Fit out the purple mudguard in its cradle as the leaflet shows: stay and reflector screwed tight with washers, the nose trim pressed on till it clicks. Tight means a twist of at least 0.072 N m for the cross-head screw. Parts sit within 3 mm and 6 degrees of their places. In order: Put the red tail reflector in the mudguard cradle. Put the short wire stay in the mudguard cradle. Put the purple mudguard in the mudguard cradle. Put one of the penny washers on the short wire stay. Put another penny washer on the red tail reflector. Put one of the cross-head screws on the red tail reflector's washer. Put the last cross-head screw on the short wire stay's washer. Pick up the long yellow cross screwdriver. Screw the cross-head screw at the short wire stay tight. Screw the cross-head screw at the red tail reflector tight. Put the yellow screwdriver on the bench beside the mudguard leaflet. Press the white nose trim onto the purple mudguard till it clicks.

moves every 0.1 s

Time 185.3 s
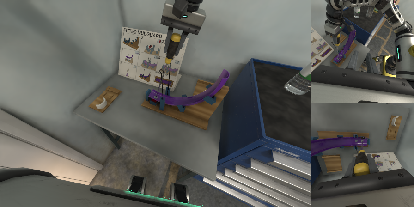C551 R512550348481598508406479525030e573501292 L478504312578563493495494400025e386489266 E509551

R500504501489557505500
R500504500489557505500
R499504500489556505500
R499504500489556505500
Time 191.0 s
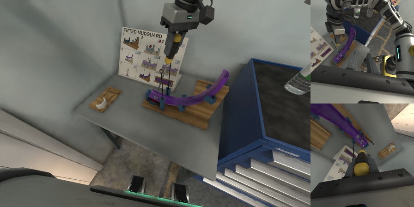C551 R512550348481598508414487451030e574504293 L478504312578563493495494400025e386489266 E509551

R500504501489557505500e499493498
R499504501489557505500
R499504501489557505500
R499504501489557505500
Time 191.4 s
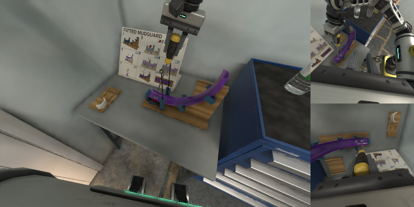C551 R512550348481598508409479535030e573501292 L478504312578563493495494400025e386489266 E509551

R500504501489558505500
R500504501489558505500
R500504500489557505500
R499504500490554505500
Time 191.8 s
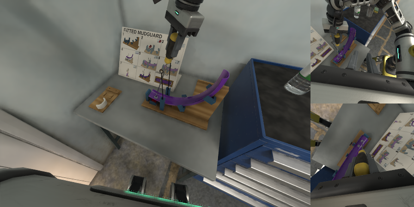C551 R513550348480598509468485594030e572498290 L478504312578563493495494400025e386489266 E509551

R499504501493535503500
hold
hold
hold
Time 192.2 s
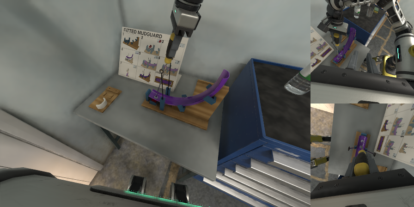C551 R512550348481598509497491600030e572496290 L478504312578563493495494400025e386489266 E509551

R500503500501498500500 L499500499501499501500
R500502500501494500500 L496499498501497503500
R501496500502493500500 L493498495503494505500
R501488499501494500500 L490497492504492507500
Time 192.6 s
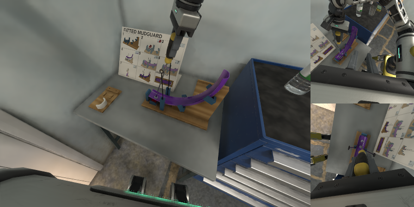C551 R513550348480598509490489599030e572497289 L476503310575566498500497400025e385488263 E509551

R500475500 L487497490506490509500
R497465500 L485497489507488511500
R491456499498501503500 L484497489507487512500
R484451496494501508500 L484498489507487512500
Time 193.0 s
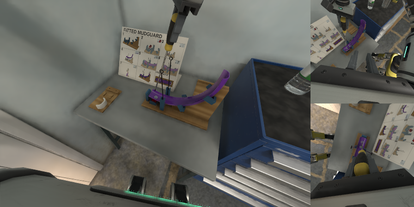C551 R511535347478597507488490599030e568492288 L470502306563576517517508402025e384487253 E509551

R479456489488503515500 L485499491507487511500
R474465483483504521500 L485500493507487511500
R471472480481504523500 L486502495507486511500
R469476478480504522500 L486503496508486511500
